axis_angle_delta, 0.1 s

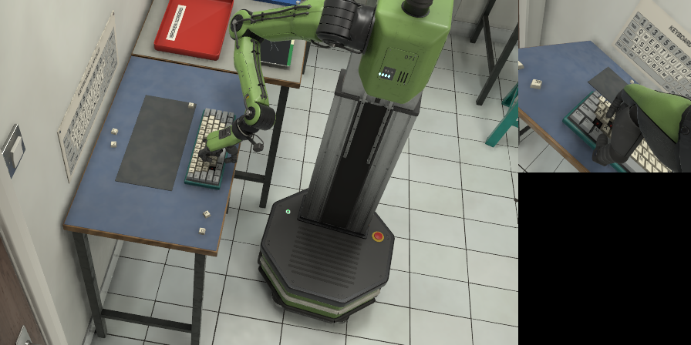R 240 -409 48, -2 0 -100, 28 -96 0, 20, tips 17 23 107, 17 71 108, 6 43 74, -10 40 66. Base. Camera 1375 -138 1517, -61 -8 -79, -26 96 10

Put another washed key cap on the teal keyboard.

position: 5.0 0.5 -0.2; rotation: 0.03 -0.06 1.00 9.4; gripper: 2.0; thumb: 0.0 0.0 0.0; index: 0.0 0.0 0.0; middle: 0.1 0.0 0.0; ring: 0.0 0.0 0.0
base: 0.0 0.0 0.0
